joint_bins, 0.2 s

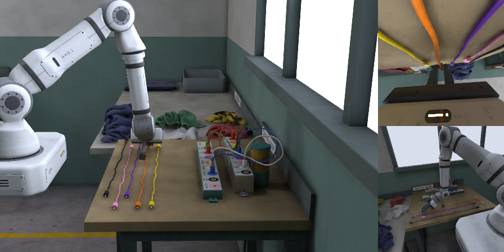R joints -26 50 123 114 55 8, 436 374 887, 2 85 -53, -100 3 0, 13. Torso joints 569. Camera 532 -1305 1420, 3 96 -27, 100 -3 0

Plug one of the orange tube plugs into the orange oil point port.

137 109 129 89 122 153 1 128
